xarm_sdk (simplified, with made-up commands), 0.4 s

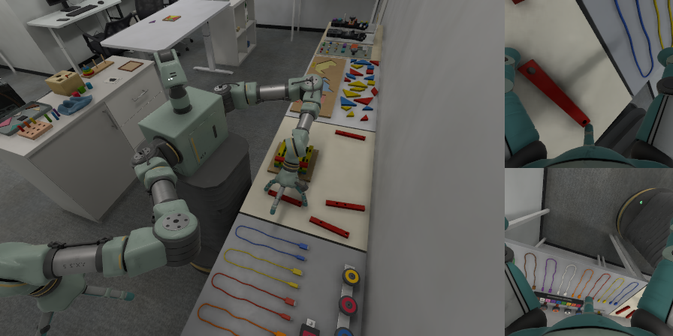R 165 -587 197, 0 0 -100, 0 100 0, 142, tips 0 -108 127, 96 55 129, -96 55 129. L 429 -8 31, 2 -50 -87, 3 -86 50, 142, tips 0 100 134, 87 -50 134, -88 -51 134. Base. Camera 621 -488 838, -36 55 -75, 87 49 -5
right.set_servo_cartesian([164.7, -587.4, 196.9, 179.9, -0.1, -180.0])
right.set_gripper_position(850)
right.move_thumb(0.0, -108.1, 127.4)
right.move_index(95.7, 55.2, 128.7)
right.move_middle(-95.7, 55.2, 128.7)
left.set_servo_cartesian([429.4, -8.4, 31.3, 149.9, -0.1, 2.3])
left.set_gripper_position(850)
left.move_thumb(0.0, 100.4, 134.1)
left.move_index(86.7, -50.0, 134.4)
left.move_middle(-87.8, -50.5, 134.0)
base.move(0.0, 0.0, 0.0)

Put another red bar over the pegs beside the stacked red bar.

right.set_servo_cartesian([164.7, -587.2, 197.0, 179.9, -0.1, -180.0])
right.move_thumb(0.0, -108.8, 126.7)
right.move_index(95.9, 55.4, 128.4)
right.move_middle(-95.9, 55.4, 128.4)
left.set_servo_cartesian([429.6, -5.8, 31.2, 149.9, 0.0, 2.3])
left.move_thumb(0.0, 82.9, 146.2)
left.move_index(74.4, -43.5, 144.6)
left.move_middle(-74.3, -42.8, 145.3)
base.move(0.0, -0.1, 0.0)
